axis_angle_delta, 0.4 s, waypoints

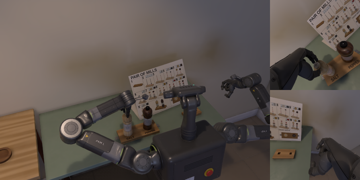R 370 -471 175, 12 38 -92, 95 -30 0, 29, tips 16 17 107, 16 77 107, 6 43 74, -10 40 66, -21 40 59. L 418 157 192, -1 0 -100, -99 10 1, 29, tips 15 -25 124, 24 -69 126, 6 -69 126, -10 -40 66, -21 -39 59. Base. Camera -531 452 1164, 73 -27 -63, -36 -93 -2

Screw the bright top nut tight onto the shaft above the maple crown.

right position: 0.0 0.0 0.0; rotation: 0.19 -0.97 0.13 0.1; thumb: 0.0 0.0 0.0; index: 0.0 0.0 0.0; middle: 0.0 0.0 -0.1; ring: 0.0 0.0 0.0; little: 0.0 0.0 0.0
left position: 0.0 -0.2 0.1; rotation: 0.01 -0.01 1.00 52.3; gripper: 3.0; thumb: 0.0 0.0 0.0; index: 0.0 0.0 0.0; middle: 0.0 0.0 0.0; ring: 0.0 0.0 0.0; little: 0.0 -0.1 0.0
base: 0.0 0.0 0.0
